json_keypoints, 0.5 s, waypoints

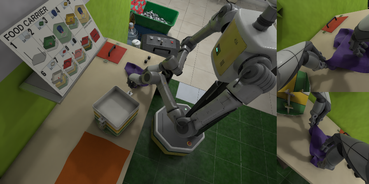R 456 -78 855, 1 0 -100, 99 -11 1, 43, tips 14 21 134, 25 80 135, 7 81 135, -11 81 132. L 573 14 878, 4 -3 -100, -86 51 -5, 0, tips 17 -41 136, 24 -53 135, 6 -52 135, -11 -51 131. Base. Camera 616 692 1817, -7 -55 -83, -99 -7 14
{"right": {"points": [454.8, -78.1, 974.9, 424.6, -75.0, 854.5, 487.5, -81.9, 855.2], "thumb": [13.7, 21.1, 134.3], "index": [24.7, 80.3, 135.0], "middle": [6.8, 81.0, 135.2], "ring": [-11.5, 80.8, 131.7]}, "left": {"points": [567.8, 17.5, 997.9, 564.4, 19.1, 877.5, 581.6, 8.9, 878.6], "thumb": [16.8, -40.8, 135.9], "index": [24.2, -53.2, 135.4], "middle": [6.2, -51.7, 135.4], "ring": [-11.4, -51.3, 131.2]}, "base": [0.0, 0.0, 0.000]}

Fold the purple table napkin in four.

{"right": {"points": [455.8, -79.0, 953.7, 424.6, -75.0, 833.7, 487.6, -82.0, 833.8], "thumb": [14.1, 21.2, 134.3], "index": [24.6, 80.3, 135.0], "middle": [6.9, 81.1, 135.1]}, "left": {"points": [567.8, 17.5, 997.9, 564.4, 19.0, 877.5, 581.6, 8.9, 878.6], "thumb": [19.3, -65.2, 126.8], "index": [22.6, -42.1, 130.3], "middle": [5.7, -45.6, 132.2], "ring": [-11.4, -51.2, 131.2]}, "base": [0.1, 0.1, 0.000]}
